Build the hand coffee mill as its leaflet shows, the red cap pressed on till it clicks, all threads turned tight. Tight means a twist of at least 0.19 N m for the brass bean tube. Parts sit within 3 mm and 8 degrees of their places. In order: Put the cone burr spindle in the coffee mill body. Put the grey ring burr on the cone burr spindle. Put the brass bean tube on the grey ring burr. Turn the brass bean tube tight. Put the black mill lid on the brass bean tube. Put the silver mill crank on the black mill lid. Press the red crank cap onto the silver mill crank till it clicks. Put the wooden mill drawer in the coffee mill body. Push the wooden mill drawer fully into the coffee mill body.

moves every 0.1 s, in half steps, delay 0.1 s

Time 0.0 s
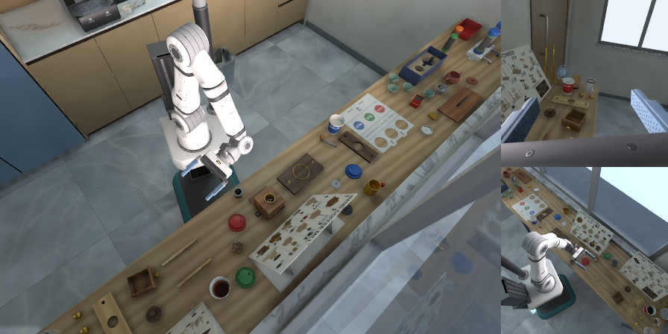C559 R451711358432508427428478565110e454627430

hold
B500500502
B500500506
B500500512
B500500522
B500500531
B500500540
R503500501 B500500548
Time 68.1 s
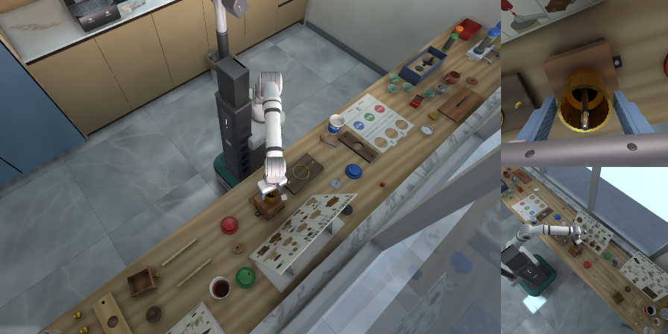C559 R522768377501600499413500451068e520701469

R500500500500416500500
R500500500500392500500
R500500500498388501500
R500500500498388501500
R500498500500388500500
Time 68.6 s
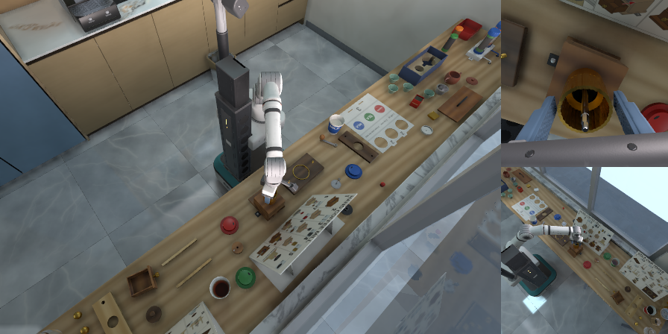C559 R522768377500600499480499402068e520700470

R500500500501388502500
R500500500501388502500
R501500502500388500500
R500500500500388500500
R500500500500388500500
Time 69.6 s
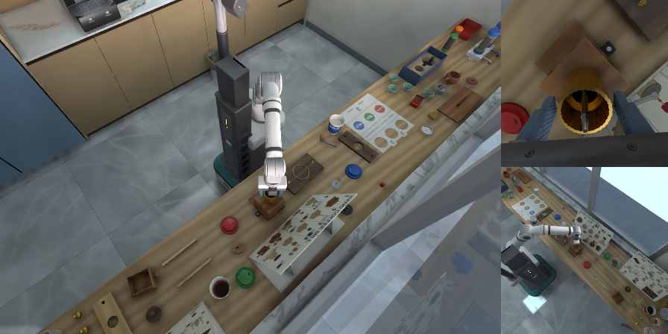C559 R522768377501600500598499520068e520701469

R500500500498388501500
R501500502500388500500
R501500502500388500500
R502500499500388500500
R500498500500388500500
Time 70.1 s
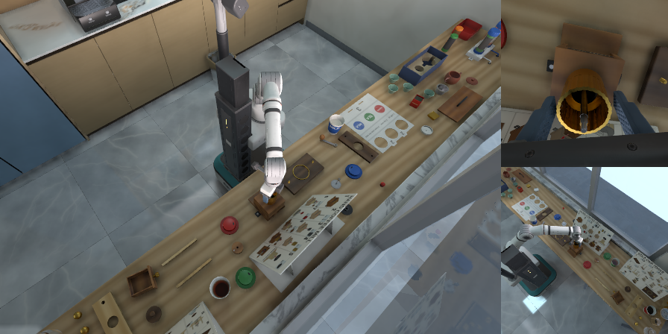C559 R522768377501600499538501593068e520701469

R500500500501388502500
R500498500498388501500
R500500500500394500500
R500500500500432500500
R500500500500472500500
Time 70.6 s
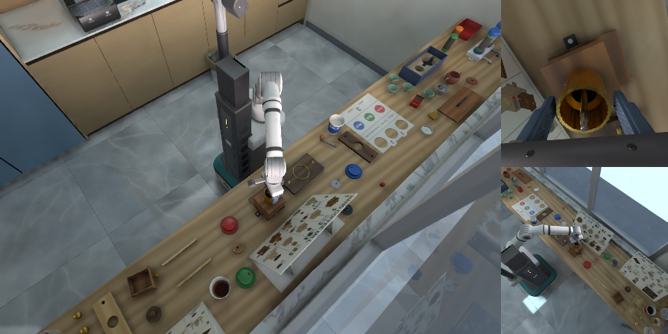C559 R522768377500600500453501588068e520701469

hold
R501498502500500500460
R500500500500500500460
R500500500500500500460
hold
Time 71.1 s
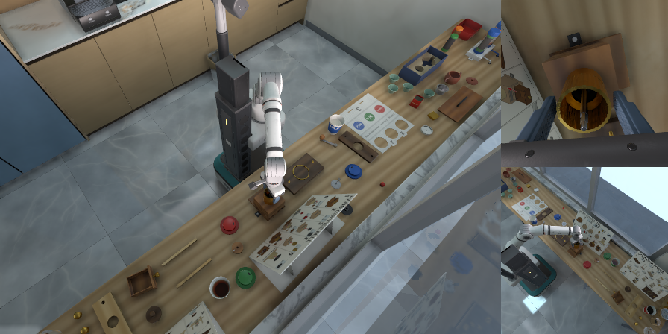C559 R522768377501600499451501587059e520701469

R500500500500502500460
R501500502500502500490
R501500502500500500490
R501500502500500500490
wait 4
R501500502500544500500
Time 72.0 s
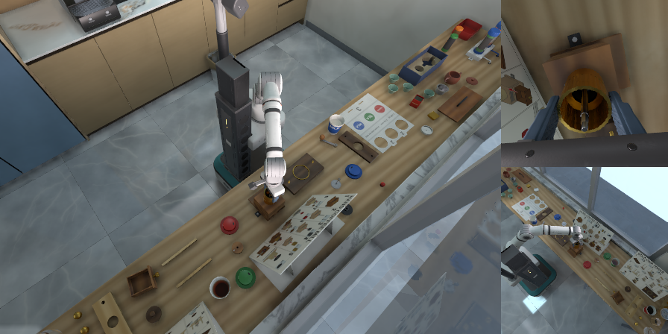C559 R522768377501600499451501587057e520701469

R501500502500588500500
R501500502500610500500
R501500502500612500500
R501500502500612500500
R501500502500614500500
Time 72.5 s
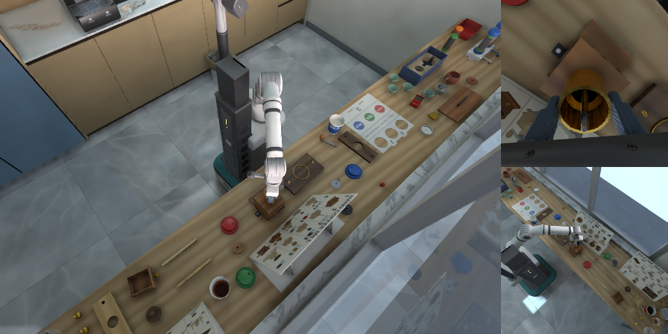C559 R522768377500600499526501597057e520701469

R501500502500614500500
R501500502499614498500
R501500502499612498500
R501500502500612500500
R501500502502614499500
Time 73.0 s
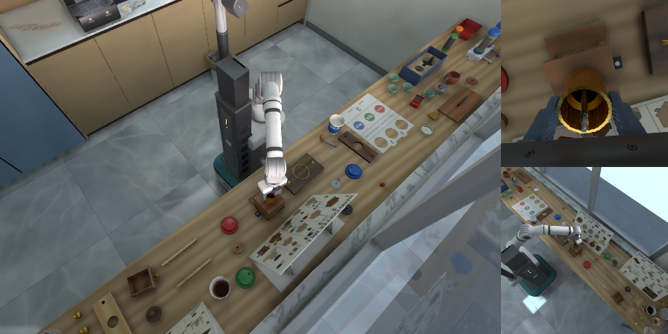C559 R522768377500600499595500532057e520701469

R501500502502614499500
R501500502501612497500
R501500502499612498500
R501500502499612498500
R501500502499612498500
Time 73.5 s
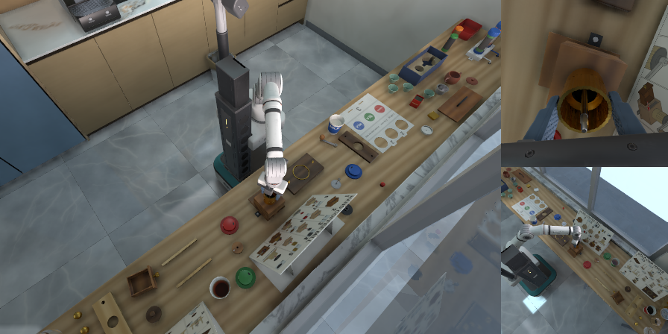C559 R522768377500600499578500438057e520701469

R501500502499612498500
R501500502499612498500
R501500502499612498500
R501500502499612498500
R501500502499612498500
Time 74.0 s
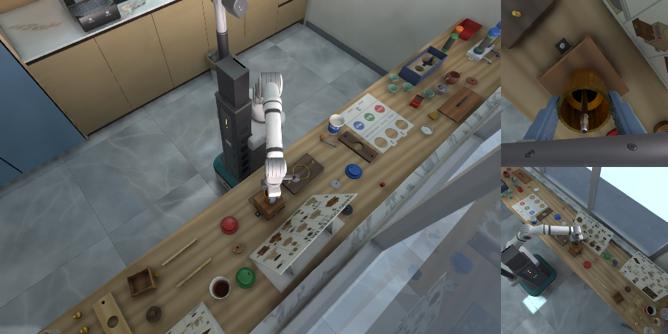C559 R522768377500600500492500400057e520701469

R501500502499612498500
R501500502497612499500
R501500502498606501500
R501500502500570500500
hold
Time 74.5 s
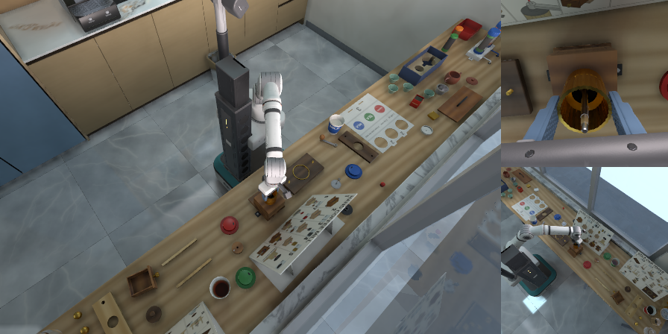C559 R522768377501600499413500451057e520701469

hold
R501500502500500500500
hold
R501500502500500500511
hold
hold
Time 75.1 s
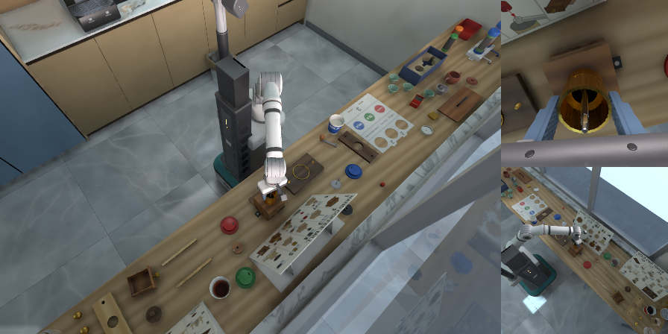C559 R522768377501600500412500453063e520701469

R500498500
R500498500500492500500
R500498500500456500500
R500500500500416500500
R500500500500392500500
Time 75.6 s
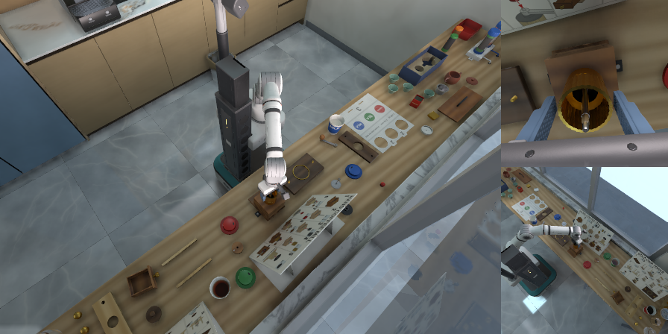C559 R522768377501600500429500430068e520701469

R500500500498388501500
R500500500498388501500
R500500500500388500500
R500500500501388502500
R500500500501388502500
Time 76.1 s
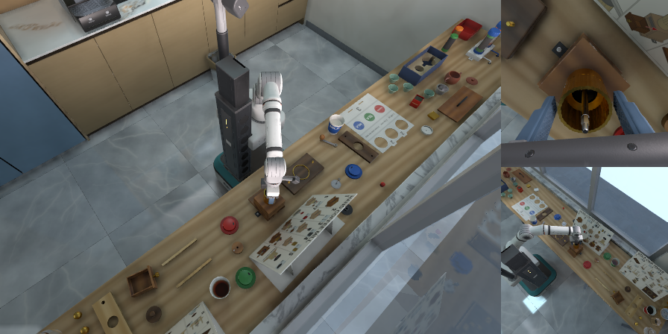C559 R522768377500600499529499404068e520701469

R501498502500388500500
R500500500500388500500
R498500501500388500500
R500500500500388500500
R500498500500388500500
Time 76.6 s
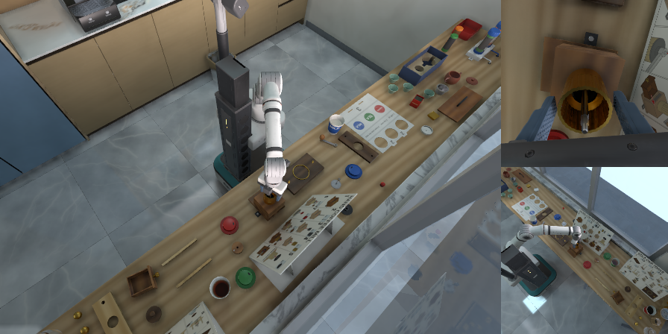C559 R522768377501600499592499462068e520701469

R500498500500388500500
R501500502501388502500
R500500500499388503500
R500500500498388501500
R500498500500388500500
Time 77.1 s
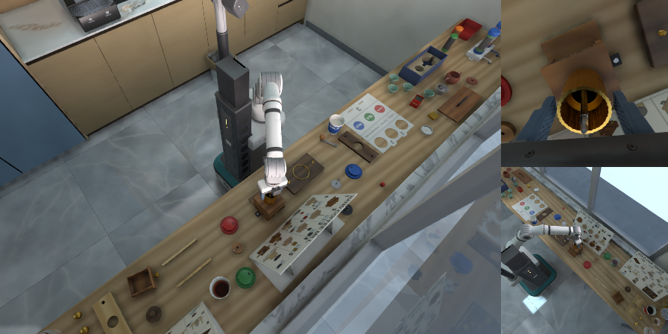C559 R522768377500600499583500556068e520700469

R500500500500388500500
R500500500500388500500
R501500502500388500500
R501498502501388502500
R500500500498388501500
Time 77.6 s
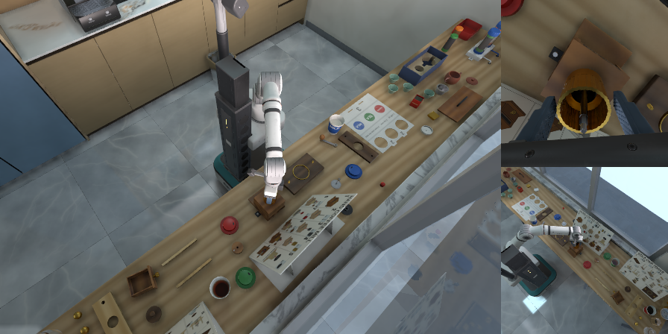C559 R522768377500600500490500599068e520701469

R500500500498396501500
R500500500500432500500
hold
R500500500500494500500
R500498500500500500495
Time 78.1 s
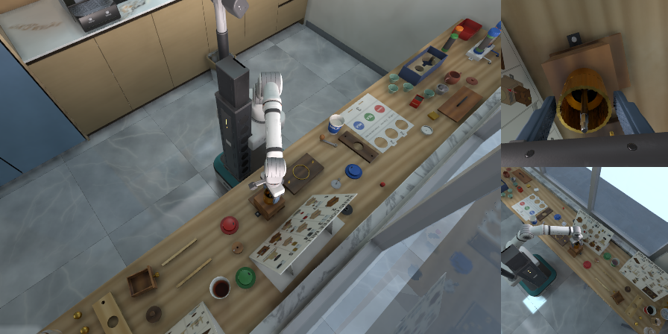C559 R522768377500600499451501587068e520701469

hold
R500500500
R500500500500500500495
hold
R500500500500500500495
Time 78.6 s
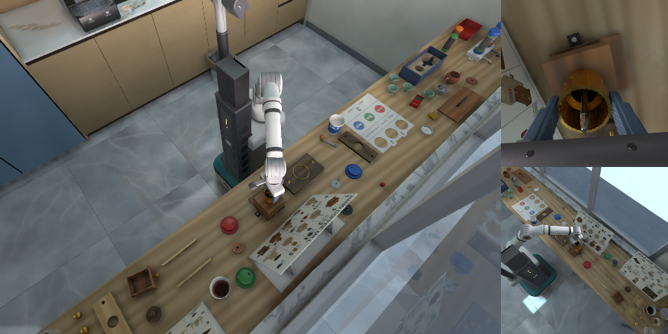C559 R522768377500600500451501587057e520701469

hold
R501500502500500500495
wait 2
R501500502500544500500
R501500502500588500500
R501500502500610500500
R499500503500612500500
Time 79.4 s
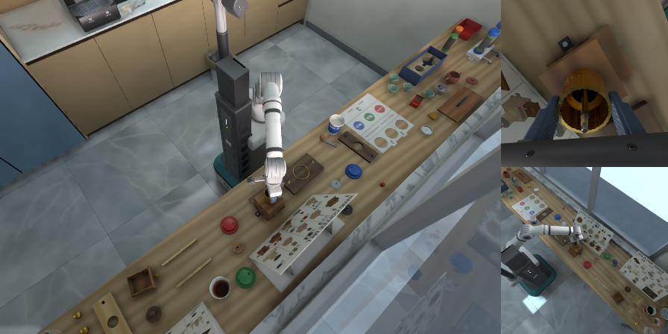C559 R522768377500600500506500600057e520701469

R499500503500614500500
R499500503500614500500
R499500503500614500500
R499500503500614500500
R499500503500614500500
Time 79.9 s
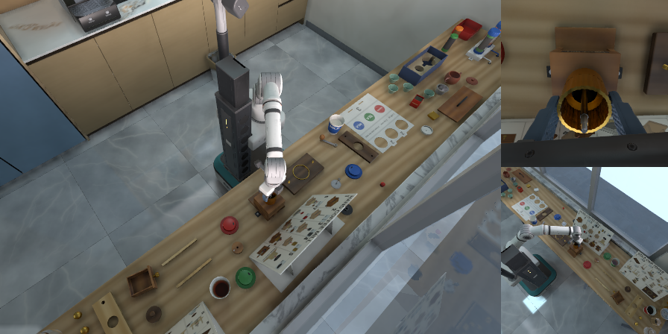C559 R522768377500600500582500558057e520701469

R499500503500614500500
R499500503500612500500
R501500502500612500500
R501500502500614500500
R501500502499614498500
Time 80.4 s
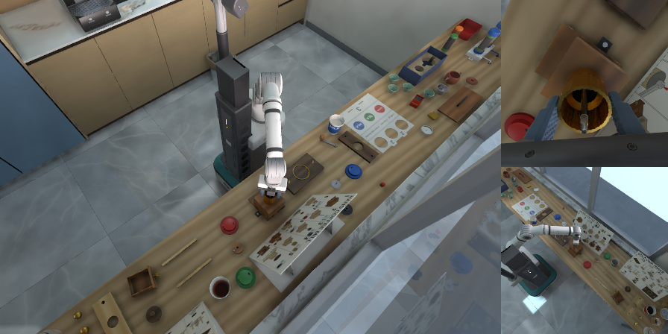C559 R522769377500600500593500464057e520701469

R501500502499614498500
R501498502499612498500
R501498502499612498500
R501498502499614498500
R501498502499614498500
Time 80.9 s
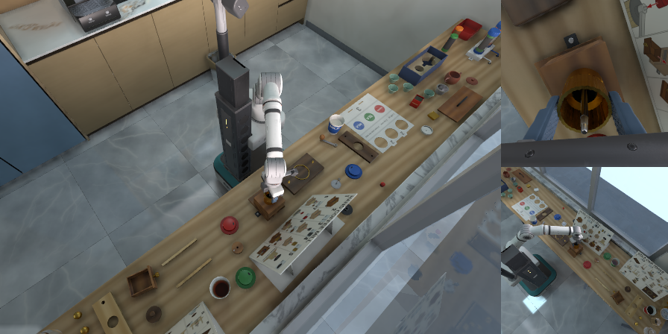C559 R522769377500600500521500402057e520701469

R501498502499612498500
R501498502499612498500
R501498502500614500500
R501498502500616500500
R501500502500610500500
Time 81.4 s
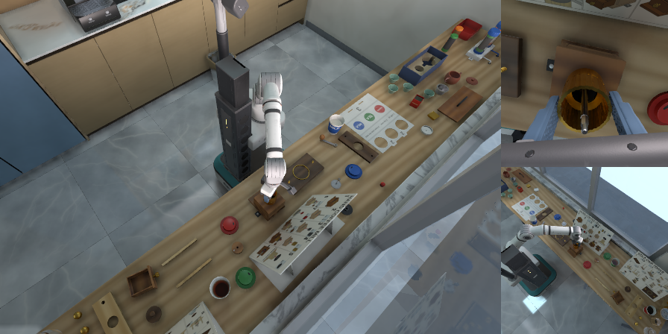C559 R522769377500600500425500434058e520701469

R498500504500574500500
hold
hold
hold
R500500500500502500515
hold
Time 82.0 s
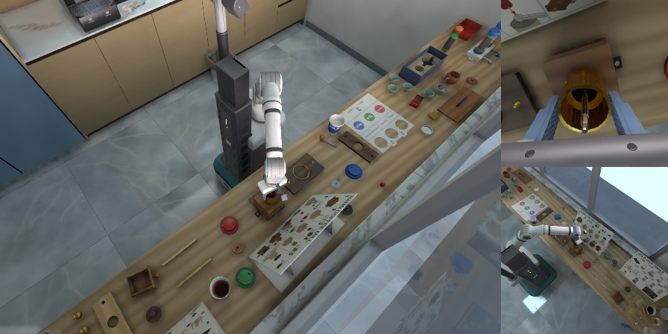C559 R522769377500600500413500451057e520701469

hold
hold
hold
hold
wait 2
R500474500
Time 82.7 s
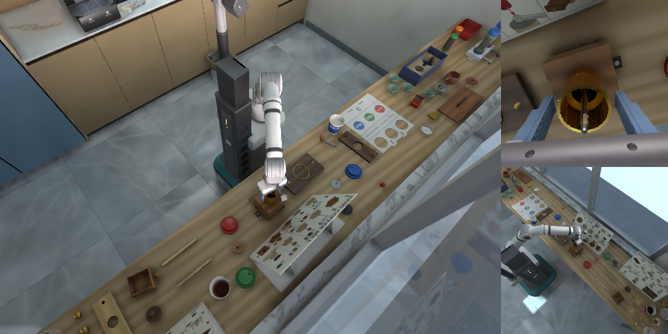C559 R522769377500600500412500452072e520701469

R502448499498496501472
R503422501498468504500
R509416503498436508500
R524420508499416510500
R542434515501408512500
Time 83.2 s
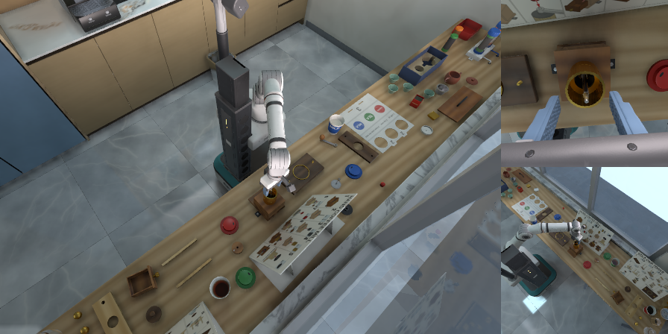C559 R524751378496600498435496424050e522699471

R557460520501406512500
R567486525502406511500
R570510525503406512500
R570520525503406512500
R568526526505408514500
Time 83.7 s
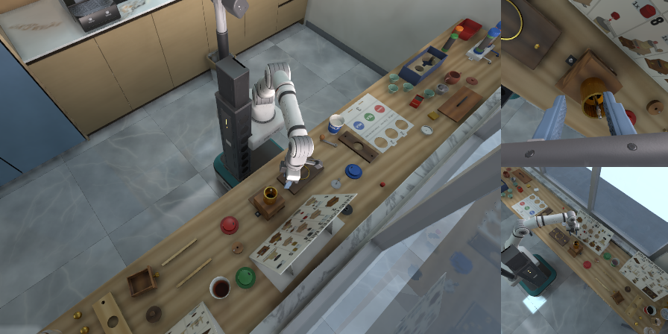C559 R540748384489599493513494401044e529695478

R568530526507408514500
R569532524507406514500
R569530524507406514500
R567528525507408517500
R570530525508408519500
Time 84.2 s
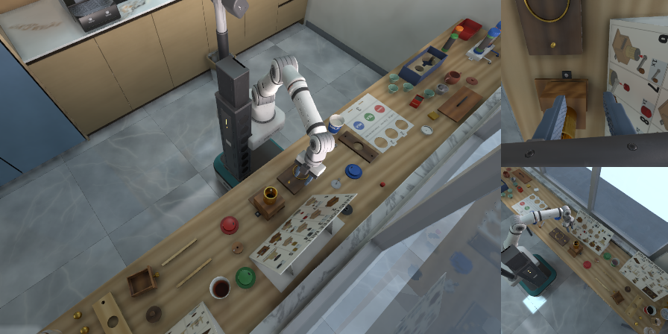C559 R557756390483598487581506442044e536692484

R571532522511408519500
R571530522511408519500
R569530521511410519500
R569530521510410522500
R572530517510410522500
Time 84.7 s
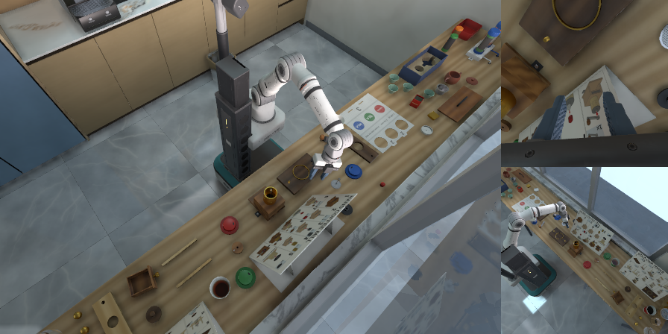C559 R575764395479596480595525519044e544693487

R574530513511408524500
R573528509512410525500
R576526502511410527500
R577526492512412528500
R575524483513412530500
